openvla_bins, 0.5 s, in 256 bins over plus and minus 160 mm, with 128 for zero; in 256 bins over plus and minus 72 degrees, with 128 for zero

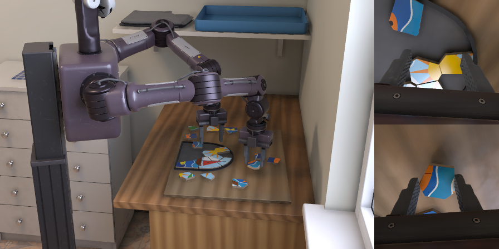R 239 133 1779, 1 92 40, 90 17 -40, 47. L 94 59 1949, 1 92 40, 98 -9 20, 67. Base. Camera 883, 0 -92 -39

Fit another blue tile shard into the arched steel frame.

56 100 183 128 98 115 81 135 93 205 127 155 140 154 128 128 128
